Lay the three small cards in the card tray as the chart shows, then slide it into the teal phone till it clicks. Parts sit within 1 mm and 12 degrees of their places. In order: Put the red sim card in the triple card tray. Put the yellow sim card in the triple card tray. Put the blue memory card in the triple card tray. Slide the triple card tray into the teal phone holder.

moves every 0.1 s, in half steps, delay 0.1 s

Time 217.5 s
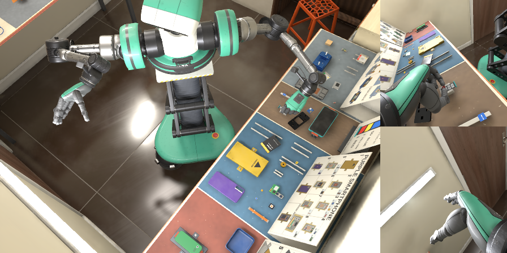C560 R371746400503538407401512501096t515488623i521606624m504606625r487607622l472604602e336759492 L582855466482597516565500576002t518466607i518443609m507456568r490458560l478460554e574805549

L478504517500498500500
L482508513500498500500
L490510506
L497510502
L498508501
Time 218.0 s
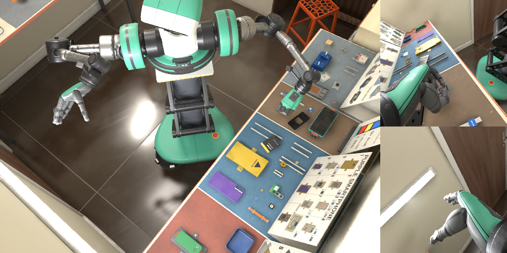C560 R371746400503538407401512501096t515488623i521606624m504606625r487607622l472604602e336759492 L578857469481597515563500577002t518466607i518443609m507456568r490458560l478460554e570806553

hold
L500502500
hold
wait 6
L500500500500498500500
L500498500500496500500
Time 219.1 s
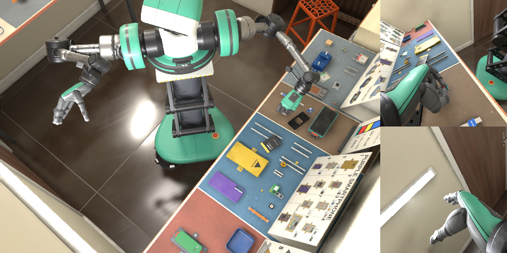C560 R371746400503538407401512501096t515488623i521606624m504606625r487607622l472604602e336759492 L578858469481597515563500577002t518466607i518443609m507456568r490458560l478460554e570806553

hold
L500502500
hold
hold
hold
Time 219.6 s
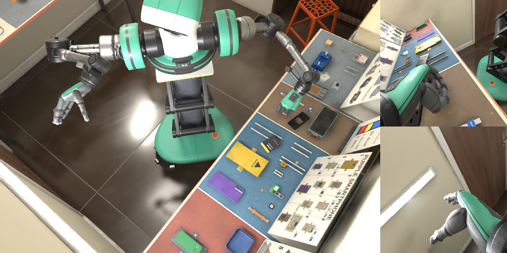C560 R371746400503538407401512501096t515488623i521606624m504606625r487607622l472604602e336759492 L578858469481597515562500578002t518466607i518443609m507456568r490458560l478460554e569807554

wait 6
L500498500
L500498500500498500500
hold
hold
hold
hold
L501502502
hold
L498500501
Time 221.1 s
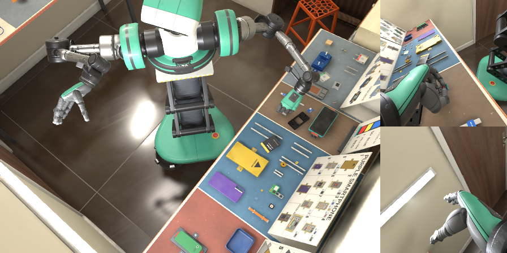C560 R371746400503538407401512501096t515488623i521606624m504606625r487607622l472604602e336759492 L578858469481597515561500579002t518466607i518443609m507456568r490458560l478460554e569807554

hold
hold
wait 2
L500498500
hold
hold
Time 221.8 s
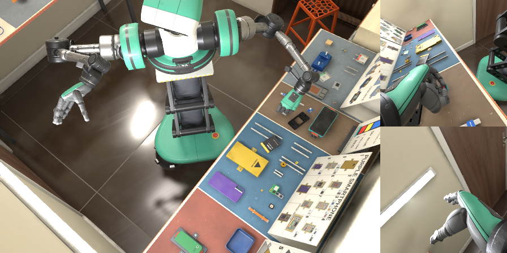C560 R371746400503538407401512501096t515488623i521606624m504606625r487607622l472604602e336759492 L578858469481597515561500579002t518466607i518443609m507456568r490458560l478460554e569807554

L500500500
hold
hold
L502500499
hold
L500500500
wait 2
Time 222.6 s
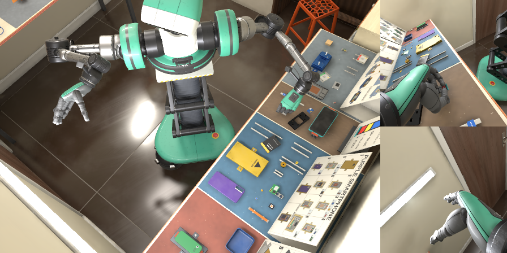C560 R371746400503538407401512501096t515488623i521606624m504606625r487607622l472604602e336759492 L578858469481597515561500579002t518466607i518443609m507456568r490458560l478460554e569807554

hold
hold
Lt500499499i500502499
Lt500501500i500501500
Li500499500
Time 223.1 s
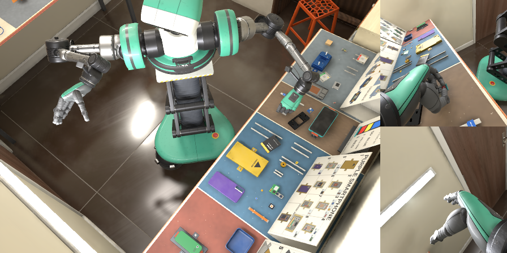C560 R371746400503538407401512501096t515488623i521606624m504606625r487607622l472604602e336759492 L578858469481597515561500579002t518466607i518443609m507456568r490458560l478460554e569807554

Lt500502500i500498500
Lt500502500i499495500m500500501r500500501l500500501
Lt500501500i499496499m500500502r500500502l501501502
Lt500499500r500500503l501501504
Lm500499503l501501503
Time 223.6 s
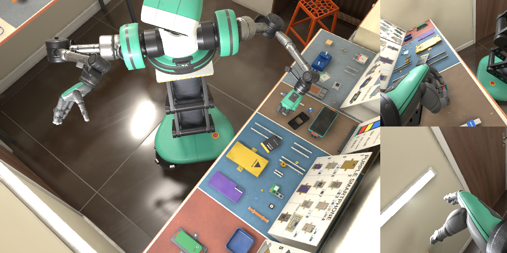C560 R371746400503538407401512501096t515488623i521606624m504606625r487607622l472604602e336759492 L578858469481597515561500579006t518468607i518439608m507456569r490458561l478460556e569807554

L500500500m500500502r500500502
L502502499m500500502r500500502l500500502
L501502497i500501500m499500502
L498502497
L496500498m500500502r500501501
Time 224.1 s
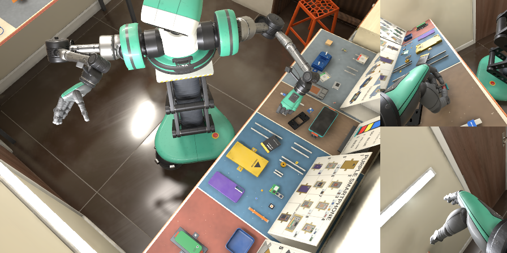C560 R371746400503538407401512501096t515488623i521606624m504606625r487607622l472604602e336759492 L578859469481597515561500579005t518467607i518439608m506456572r490459565l479461559e569807553

hold
L499498498
L499494498t500498499m500500501
L500490500
L502490499
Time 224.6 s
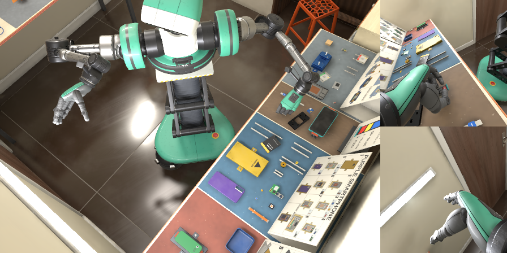C560 R371746400503538407401512501096t515488623i521606624m504606625r487607622l472604602e336759492 L577858468481597515561500579006t518468607i518439608m507456574r490459566l479461560e569807553

L505492497t500497499
L510494494t500498499
L512498493
L513498495500502500500t500501500
L510498497
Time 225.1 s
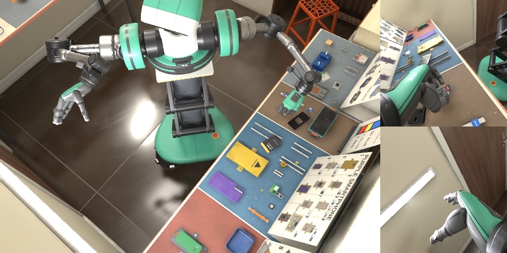C560 R371746400503538407401512501096t515488623i521606624m504606625r487607622l472604602e336759492 L579857467481597515561500579003t518466606i518439608m507456574r490459566l479461560e571806552

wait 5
L500500500
hold
hold
L500484496t500501501i500499500
L501466490500496500500e508490498
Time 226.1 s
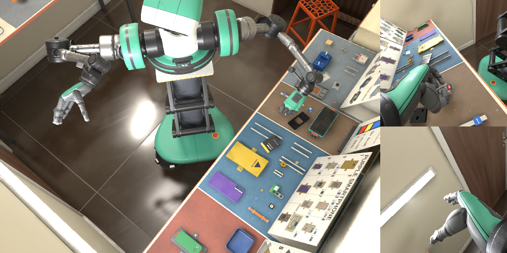C560 R371746400503538407401512501096t515488623i521606624m504606625r487607622l472604602e336759492 L580856467481597515562500578004t518467606i518439608m507456574r490459566l479461560e571806551

L503452482500482500500t500501500e504490502
L505448472500466500500
L507452452500454500500
L509462435500448500500
L512478424500446500500
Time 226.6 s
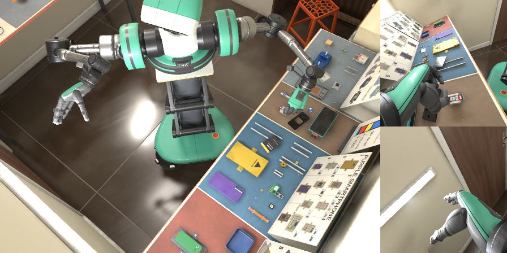C560 R371746400503538407401512501096t515488623i521606624m504606625r487607622l472604602e336759492 L581845460478597511544500590006t518468606i518438608m506456574r490459566l479461560e572805551

L511490420500444500500e518490480
L512498417498444501500e523484475
L510500418498444501500
L510500418499444498500
L510500418499446498500
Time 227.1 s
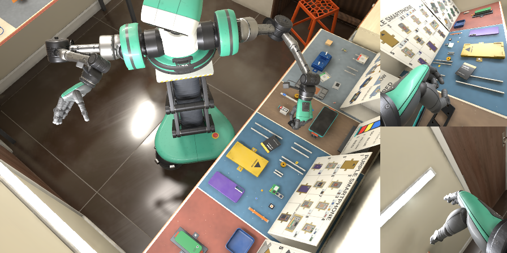C560 R371746400503538407401512501096t515488623i521606624m504606625r487607622l472604602e336759492 L584842439475597499495499600006t518468606i518438608m506456574r490459566l479461560e577802545

L510500418499446498500
L509502416499444498500
L507504417499444498500e542428420
L508508419499444498500e541386400
L513518435501448497500e529350386
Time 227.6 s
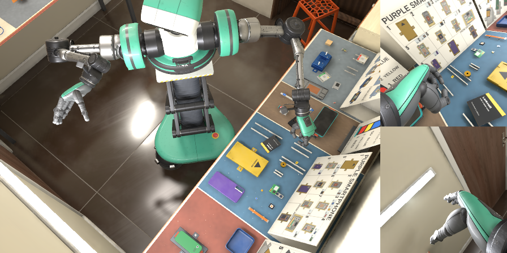C560 R371746400503538407401512502096t515488623i521606624m504606625r487607622l472604602e336759492 L586843414479597487444499583006t518468606i518438608m506456574r490459566l479461560e587790529

L517526449501454497500e506354379
L509538460502462499500e486396383
L502544467500474500500e480444405
L503542477499486498500e484478436
L502536487
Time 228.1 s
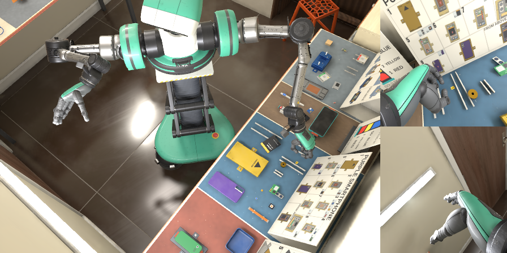C560 R371746399503538408401512502096t515488623i521606624m504606625r487607622l472604602e336759492 L588851402485597481420499561006t518468606i518438608m506456574r490459566l479461560e588761500

L501526495
hold
hold
hold
hold
hold
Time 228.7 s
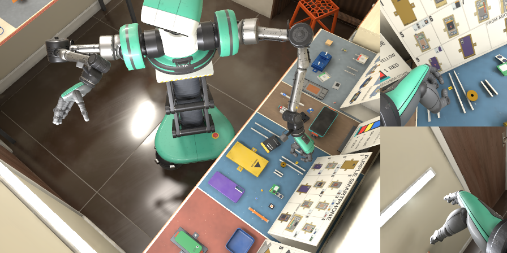C560 R371746400503538407401512501096t515488623i521606624m504606625r487607622l472604602e336759492 L589856400486597481419500559006t518468606i518438608m506456574r490459566l479461560e586761494

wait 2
L497508495
L497518490
L495526487500502500500
L496528486
L497524490
L498518497
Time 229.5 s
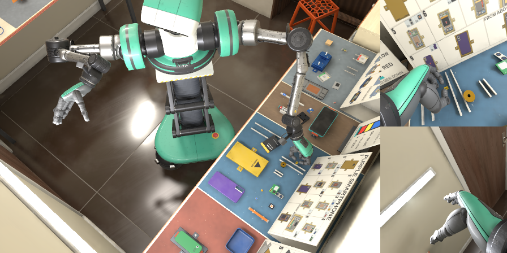C560 R371746399503538408401512501096t515488623i521606624m504606625r487607622l472604602e336759492 L588861398486597481420500560006t518468606i518438608m506456574r490459566l479461560e584762488

L500514500
L500508500498502501500e496498489
hold
hold
Li500499500
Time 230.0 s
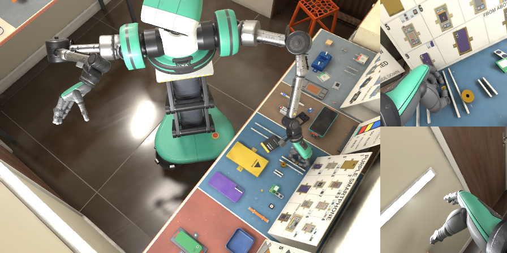C560 R371746400503538407401512501096t515488623i521606624m504606625r487607622l472604602e336759492 L587864397485597480420500560006t518468606i518439608m506456574r490459566l479461560e583762486

hold
Lt500501501
L500504500
Li499499501
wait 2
Lt500496501i500504501
hold
Li500505500
Lt500498500i501505500
Li501505500
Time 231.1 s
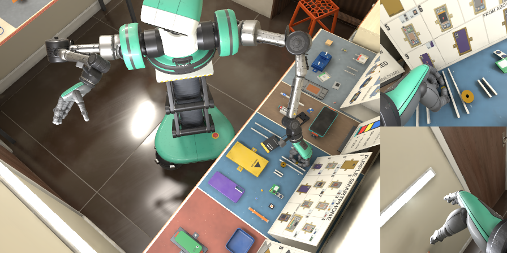C560 R371746400503538407401512501096t515488623i521606624m504606625r487607622l472604602e336759492 L587864397485597480420500560000t518464606i518442608m506456574r490459566l479461560e583762486

L501504502t500499500i501505500
Lt500502499i500501499
Lt500499498i500502498m500500498r500500498l500500498
Lt500498498i500502498m500500497r500500497l501500497
Lt500496499i500503499
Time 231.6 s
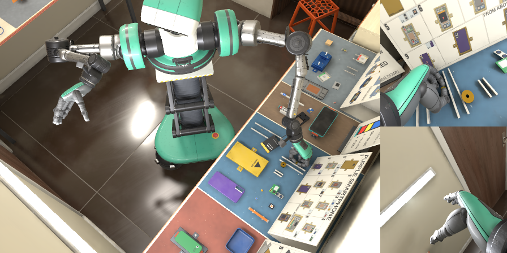C560 R371746400503538407401512501096t515488623i521606624m504606625r487607622l472604602e336759492 L587864397485597480420500560000t518465605i519445607m507456573r490459565l478461559e583762486

Lm500500497r500500497l501499497
Lm500500497r500500497
Lm500500497l500500498
Lm500500497r500500497l500500498
hold
Lm500500497r500499498l500499498
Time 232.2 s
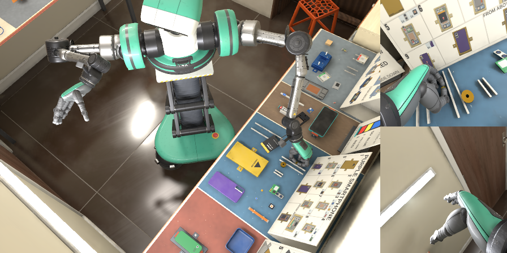C560 R371746400503538407401512501096t515488623i521606624m504606625r487607622l472604602e336759492 L587864397485597480420500560000t517465606i519445608m507456569r490460560l479460555e583762486

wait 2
Lm500499499r500499499
L501502502
L501500502
L501496502
L501490502t501497499
L498484501t500498499i500502499m500501501r500500501
L498484501m500501502r500500502l500500501
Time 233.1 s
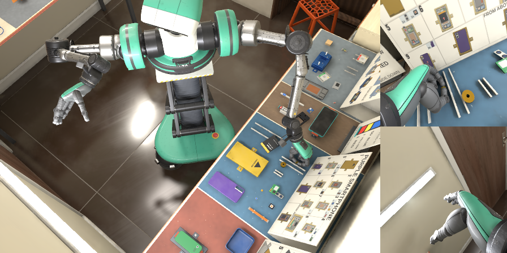C560 R371746399503538407401512501096t515488623i521606624m504606625r487607622l472604602e336759492 L587864397485597481420500560000t517464606i519445608m507455565r490458557l478459553e583762486

L500492500t500498499l500500502
Lm500500502
hold
hold
hold
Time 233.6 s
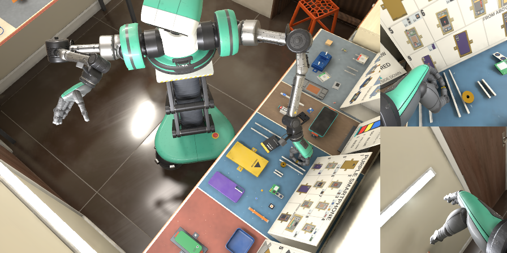C560 R371746400503538407401512501096t515488623i521606624m504606625r487607622l472604602e336759492 L587861397485597480420500560000t517465606i519445608m507456567r490458560l478459554e584761487

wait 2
L500486500
L499472503
L493464516
L487464533
L477478560
L468492576502502499500
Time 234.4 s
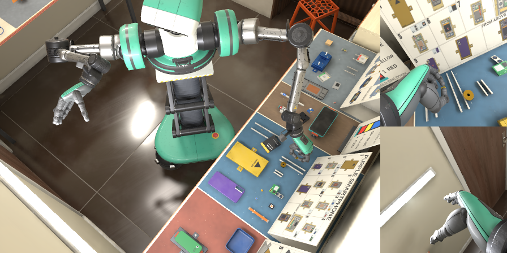C560 R371746399503538407401512501096t515488623i521606624m504606625r487607622l472604602e336759492 L587856399485597480420500560000t517465606i519445608m507456567r490458560l478459554e586759494

L468500569t501497499i501503499r500501501
L478502550
L479504535501502502500i501504498m500500499r500500499l501500499
L479502531t500496498m500500498e489632585
L479500535i500504498l500500498e478622582
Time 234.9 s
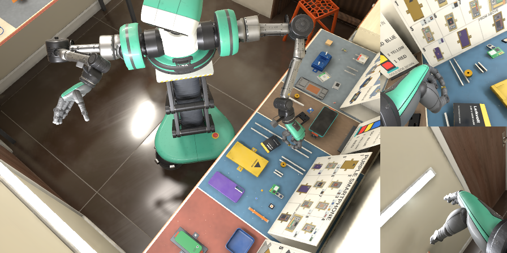C560 R371746400503538407401512501096t515488623i521606624m504606625r487607622l472604602e336760492 L580854416486597481421500561000t518465606i519445608m507456567r490459560l478459554e590774516

L477502557500500500500m500500498r499499498e468590585
L469500578500502500500e458568596
L465500592e448554606
L465500594e444534599
L468510581e450518585
